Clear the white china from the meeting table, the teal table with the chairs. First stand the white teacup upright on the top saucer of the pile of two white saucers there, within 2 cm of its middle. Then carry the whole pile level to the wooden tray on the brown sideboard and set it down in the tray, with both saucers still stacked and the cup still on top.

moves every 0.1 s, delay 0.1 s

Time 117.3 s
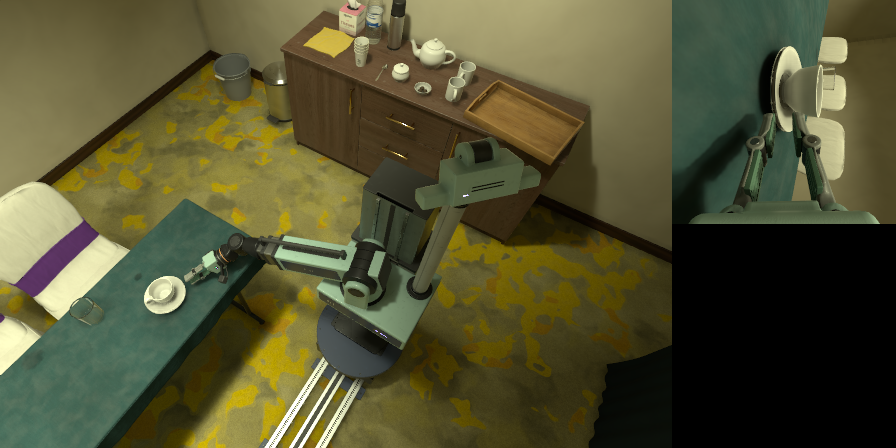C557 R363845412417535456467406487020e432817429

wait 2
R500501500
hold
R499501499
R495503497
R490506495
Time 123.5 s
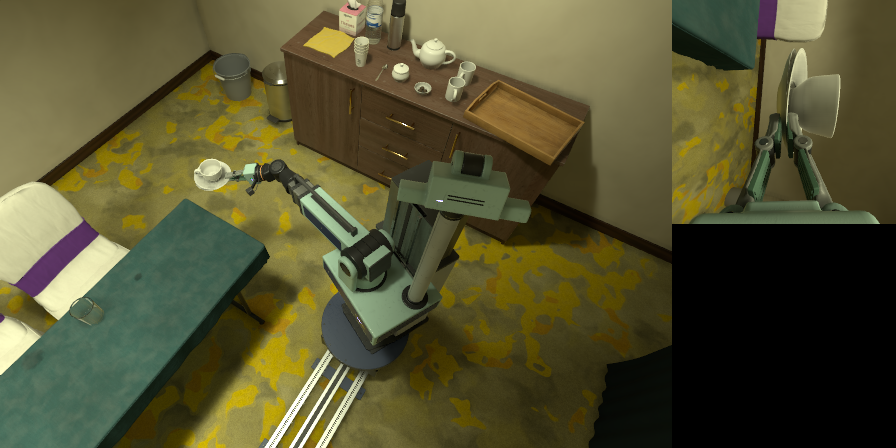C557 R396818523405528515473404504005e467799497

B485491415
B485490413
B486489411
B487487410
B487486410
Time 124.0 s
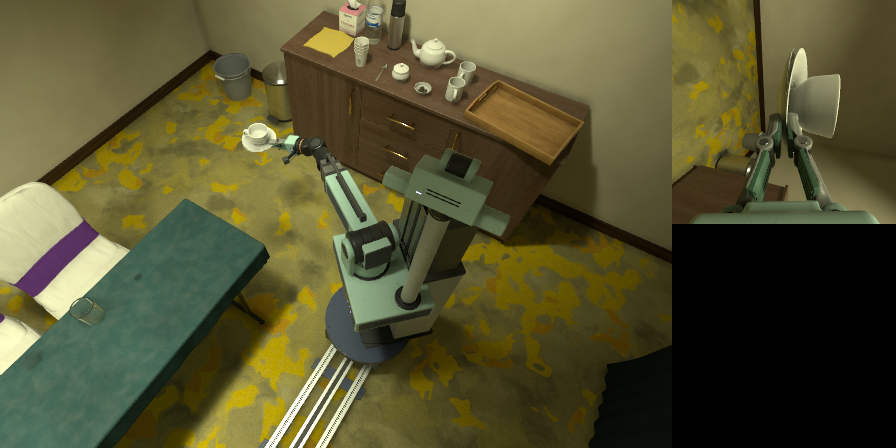C557 R441818568414527544475404512005e500799522

B487486410
B489485410
B491484410
B491484411
B492484412
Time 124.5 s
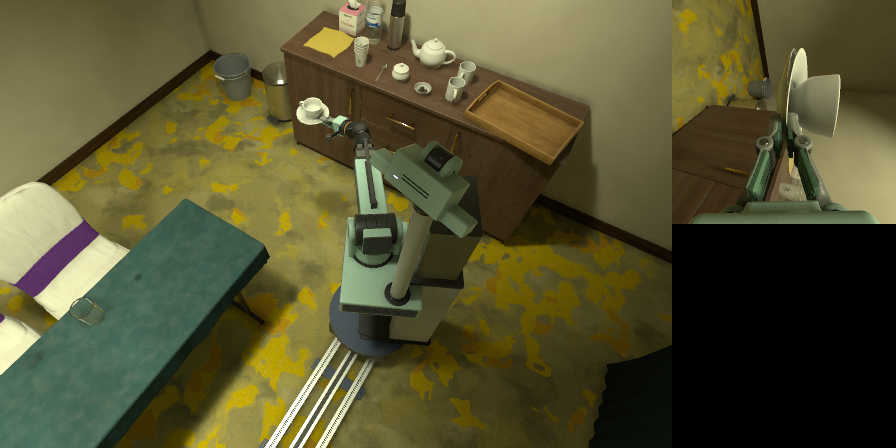C557 R497818601433528569480404519005e539799538

B494484414
B495485416
B496485419
B497486422
B498487425
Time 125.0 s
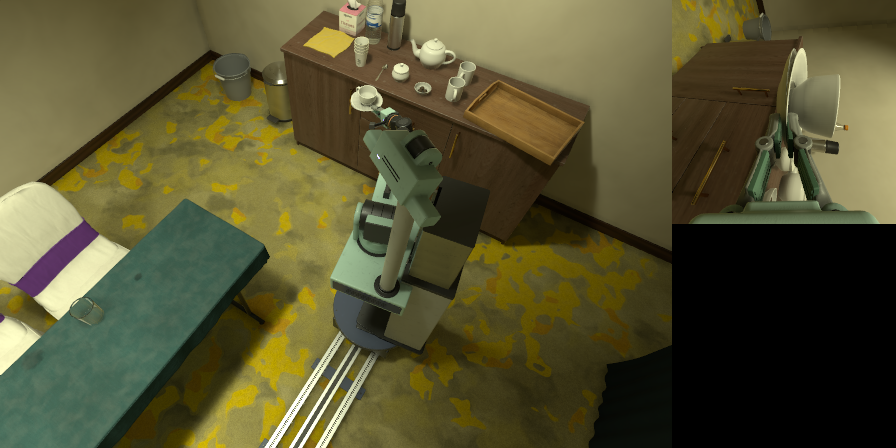C557 R554818615456527586487404524005e574799542

B499488428
B500489432
B500490437
B501491442
B501492447
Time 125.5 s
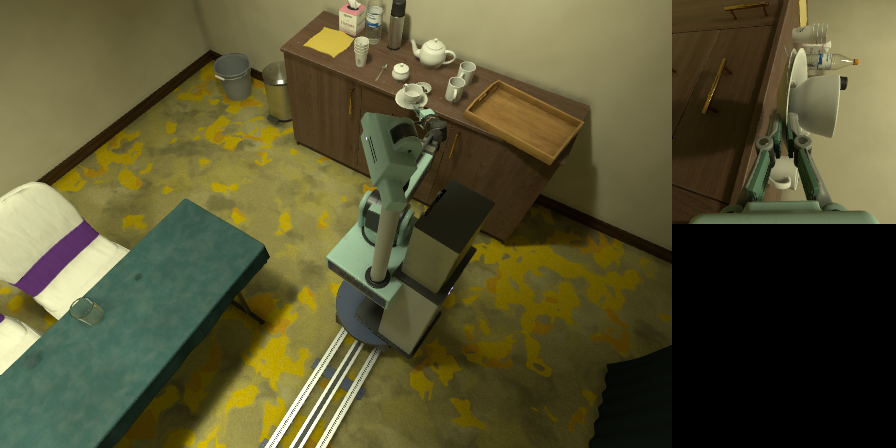C557 R600818613478527594494404527005e601799538

B501493452
B501494457
B501495462
B501496468
B501497474
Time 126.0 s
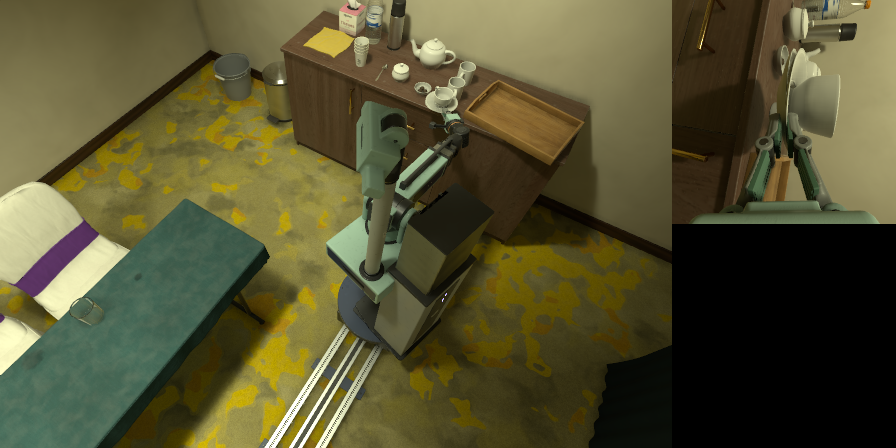C557 R628818606494527596498404527005e616799533

B501498480
B501499486
B500499492
hold
hold
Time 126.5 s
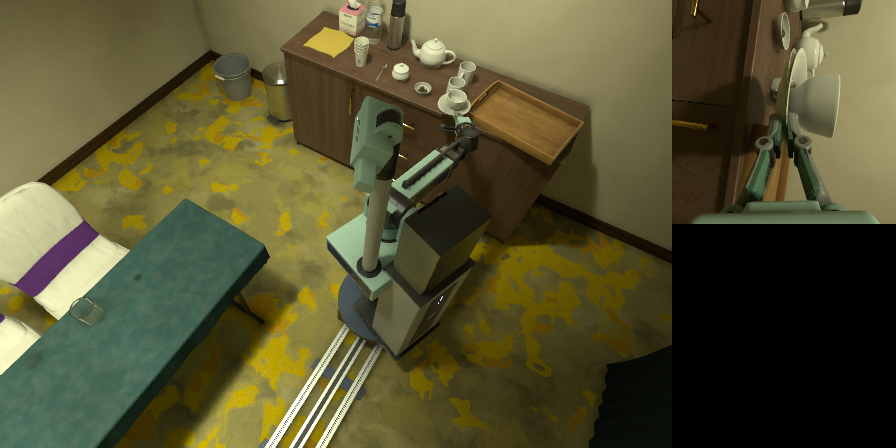C557 R637818603499527596499404527005e620799530

hold
hold
hold
hold
R508500501500499500500
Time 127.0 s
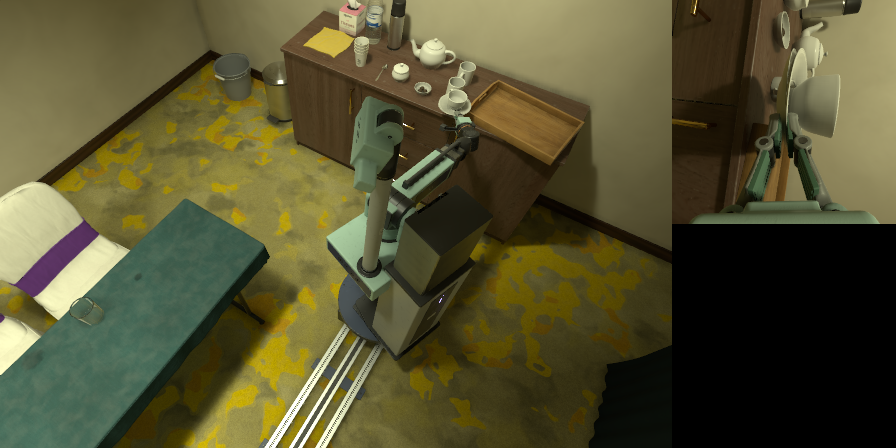C557 R637818603499527596499404527005e620799530

R518500503500498500500
R533500506500496500500
R546499509501494500500
R558499512502492500500
R567498513502491500500
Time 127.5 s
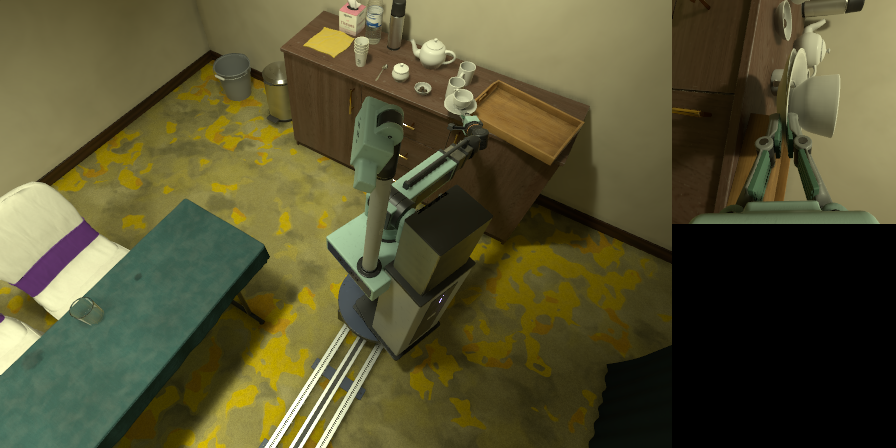C557 R649818605493529596498404529005e634799534

R572499514502491500500
R574498514502491500500
R575498514502491500500
R575498514502490500500
R576498514501490501500
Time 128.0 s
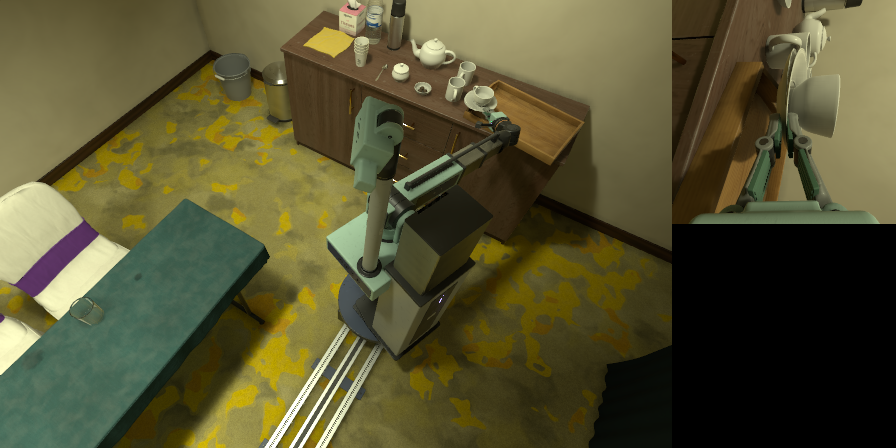C557 R677818611481528594494404527005e668800543

R576499514501490501500
R575499515501491501500
R574499514502491500500
R567498513502492500500
R559498511502493500500
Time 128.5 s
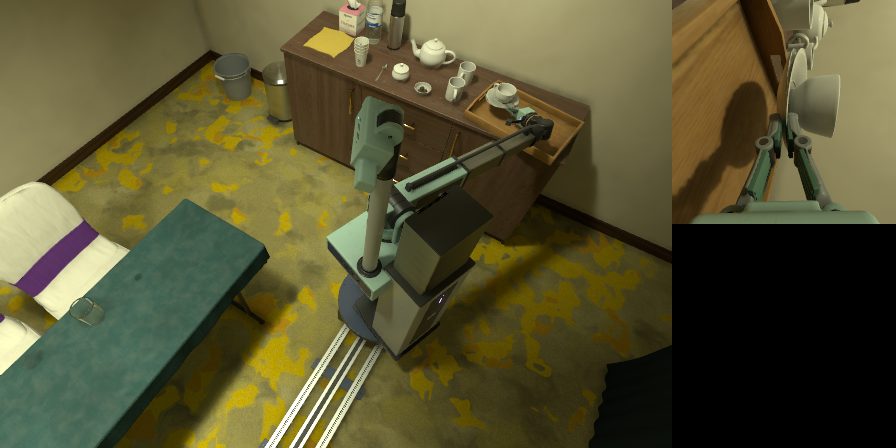C557 R706818617468528591491404526005e703800552

R546498508502494501500
R533498506
R520499503
R510499502501499500500
hold
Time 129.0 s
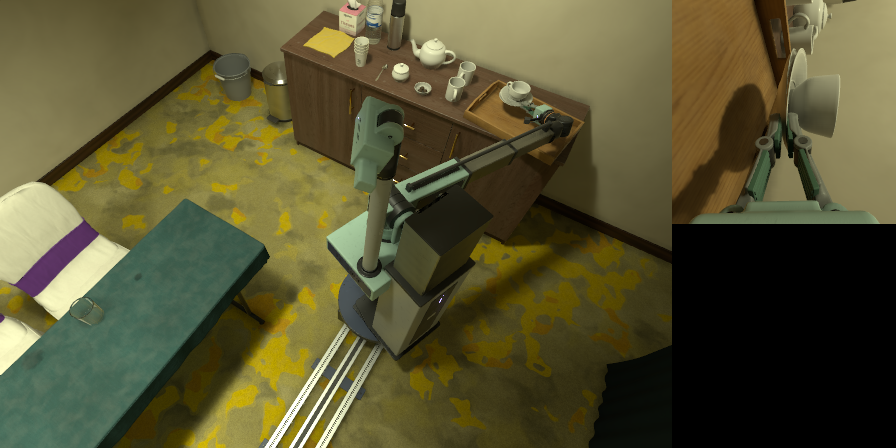C557 R719818619463528589490404525005e718801556

hold
R500498500
hold
R500499499
R500506499
R500515500500500500500
R499526501
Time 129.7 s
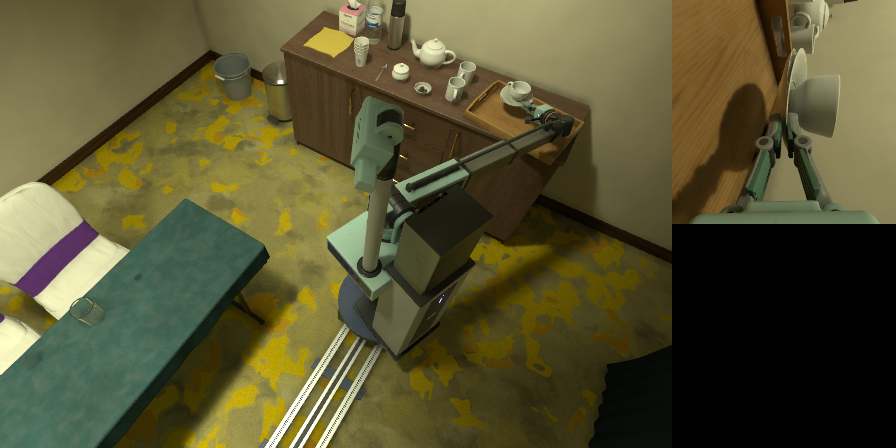C557 R719819620463528589489404526005e719802557

R499533501498500500500
R499532501498500499500
R500527500498500499500
R500520500498500499500
R500514499
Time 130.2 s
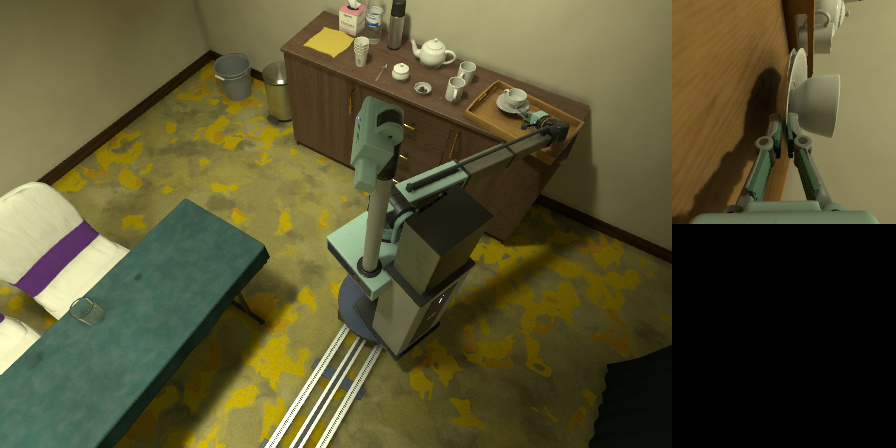C557 R719831620463532587488405529005e718810558

R499508499499500500500
hold
hold
hold
hold
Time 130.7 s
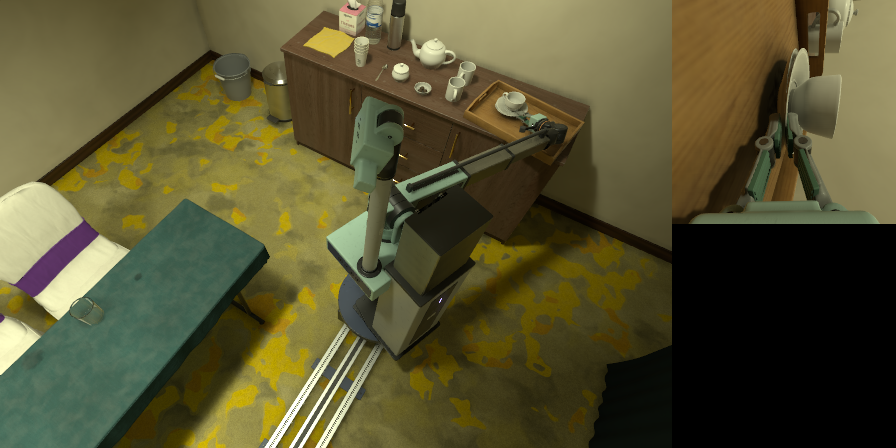C557 R719834620464533587488406530005e718812558

hold
R500500501500499500517
hold
hold
hold
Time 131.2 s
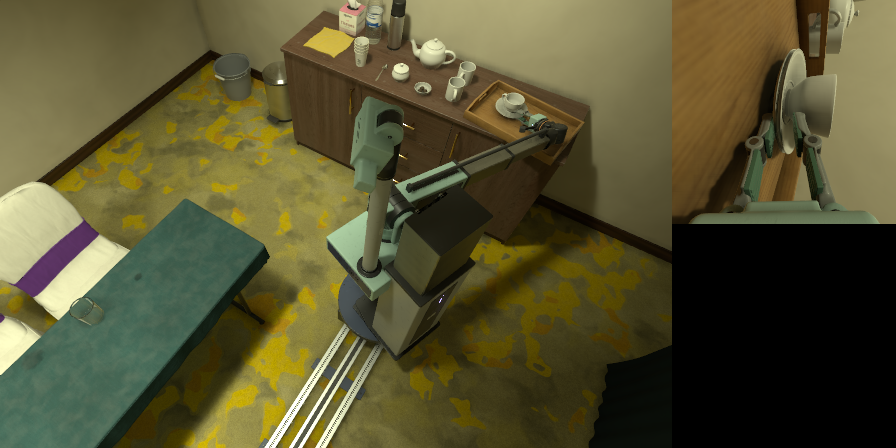C557 R719834620463533587487406531022e719812558

R500499498499500500500
R502498496498500499500
R503497493496500498500
R504496491495500498500
R505494488494500497500
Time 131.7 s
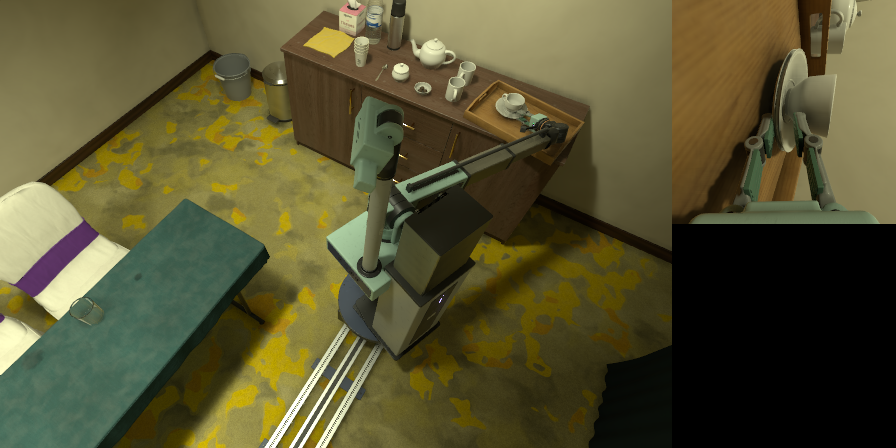C557 R720833618464536586486407533022e719810557

R506493485492500496500
R508487480489500495500
R510477474484500494500
R511462473481500493500
R510447475481500492500
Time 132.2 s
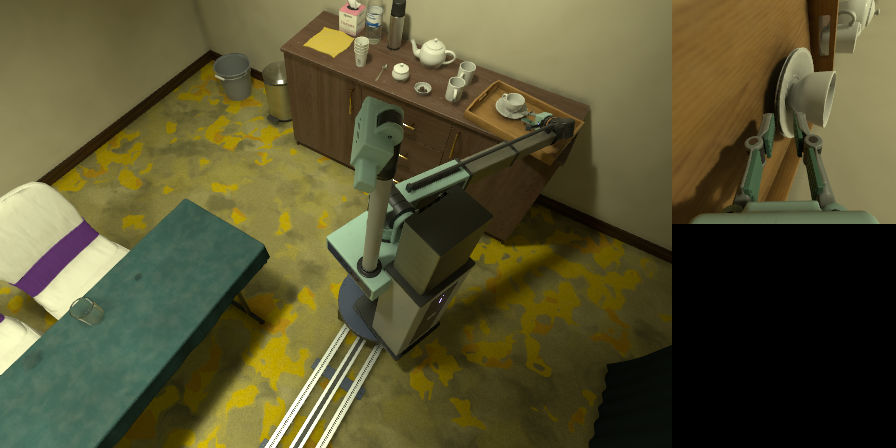C557 R723827611466552579480414548022e720796554

R508439480482501492506
R506438484485501493500
R505444488488500495540
R504456492491500497540
R502470495494500498540
